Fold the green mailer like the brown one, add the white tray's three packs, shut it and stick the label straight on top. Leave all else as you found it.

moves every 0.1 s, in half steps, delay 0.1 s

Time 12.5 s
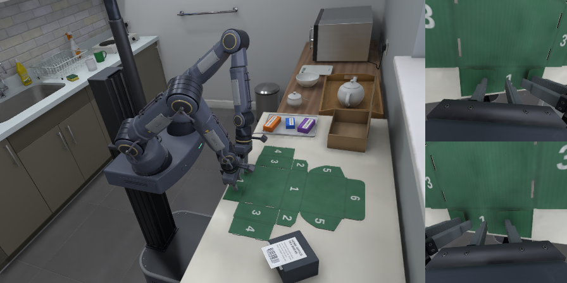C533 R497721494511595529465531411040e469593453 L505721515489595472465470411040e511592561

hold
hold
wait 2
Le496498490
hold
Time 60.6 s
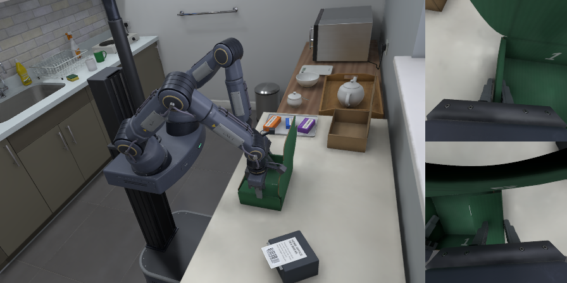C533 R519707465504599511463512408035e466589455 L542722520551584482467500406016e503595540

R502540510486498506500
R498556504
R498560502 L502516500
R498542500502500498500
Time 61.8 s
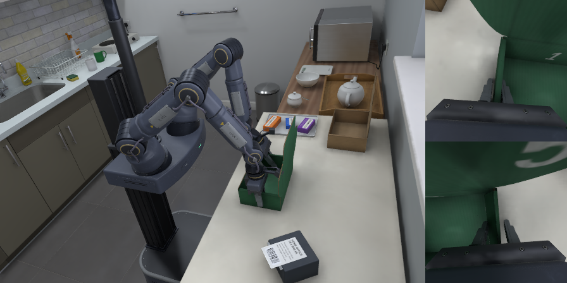C533 R519719465509600497463501407035e474593465 L542722520551584482467500406016e503595540

R498502496490500480500
R500502496488500470500
R500502496486500468500
R500504496484500466500
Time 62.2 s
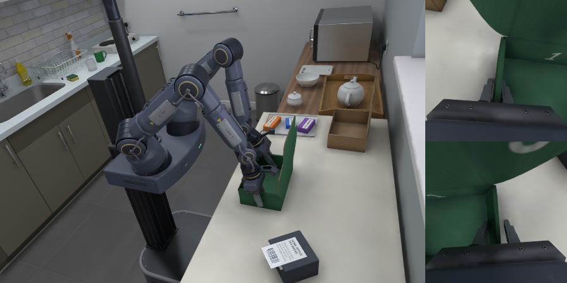C533 R519719465522597492463501407035e474591472 L542722520551584482467500406016e503595540

R502506496484500466500
R504506494486502468500
R506508494488502470500
R506514500492500480500
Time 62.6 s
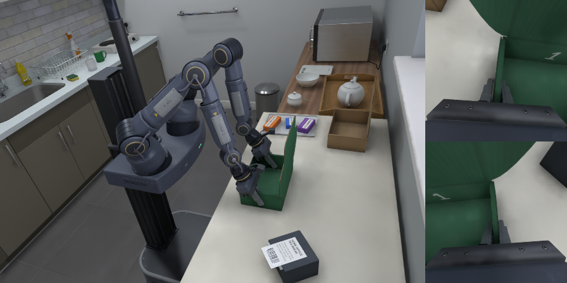C533 R520719464545588483463500407010e477594495 L542722520551584482467500406016e503595540

R504522500
R504526500500500498497
R502530500500500500505
R502532500
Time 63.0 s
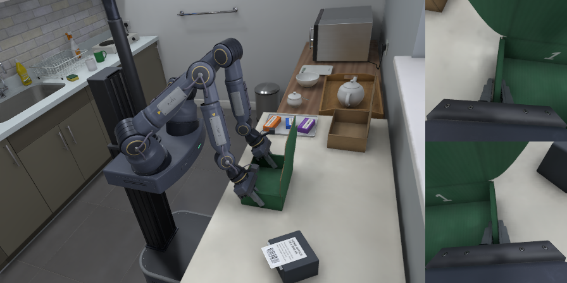C533 R520720464553582479464500407009e479599503 L542722520551584482467500406016e503595540

R502532500502502502500
R502534500
hold
R502534500
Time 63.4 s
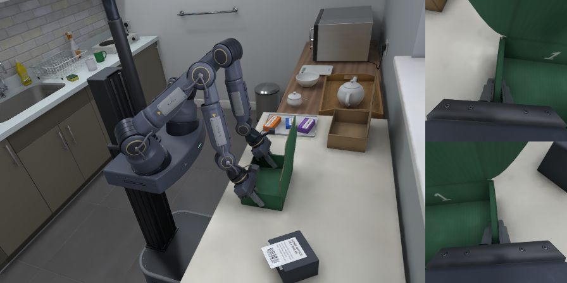C533 R520721464552583480464500407010e480600502 L542722520551584482467500406016e503595539

hold
hold
hold
hold
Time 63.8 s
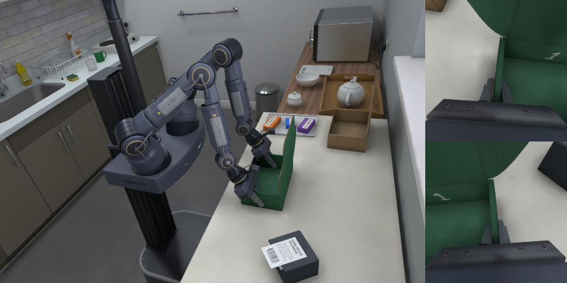C533 R520721464552583480464500407010e480600502 L542722520551584482467500406016e503595539

R504532500500500498510
R504534500500500500506
hold
R504536500500502498500
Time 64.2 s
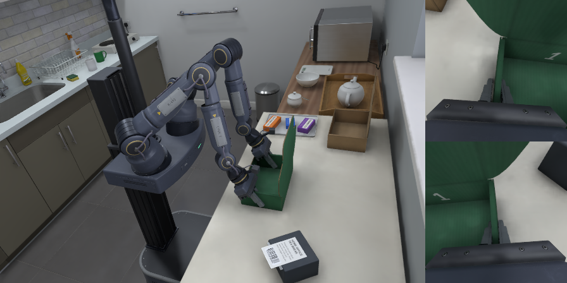C533 R520721464552583480464500407010e480600502 L542722520551584482467500406016e503595539

R506534500
R506534498
hold
hold
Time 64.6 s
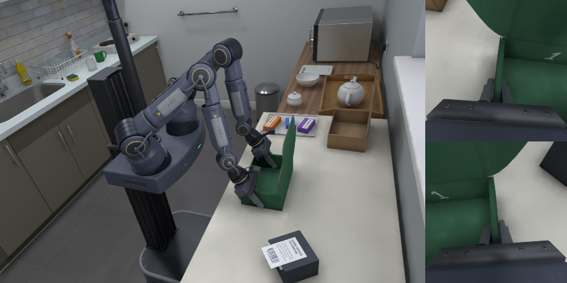C533 R520722464549585481464500407015e480599499 L542722520551584482467500406016e503595539

hold
R504508500502502504500 L500494502504502510540
R502484502506502516500 L500470500510506524540
R502458500508502518500 L500442496510506530540
